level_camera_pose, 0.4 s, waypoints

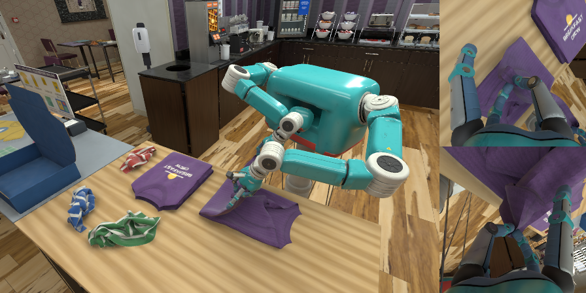R 165 587 795, -40 89 22, -78 -46 42, 0, tips 0 -5 121, 85 0 118, 0 8 120, -76 0 121. L 53 587 598, -41 88 23, -77 -47 42, 2, tips 0 8 123, 76 0 122, 0 -8 122, -85 0 117. Base. Camera 1590, -1 55 84, 100 2 0
R541647449460589522422454542000t500500500i500500500m500500500r500500500 L513647399459588523423453542002t500500500i500500500m500500500r500500500 B500500500

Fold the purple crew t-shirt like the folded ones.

R539647452461589524425454547000t500519485i501500500m500473478 L507647405460588526426453547000t500475482m500531474r499500500 B502496537
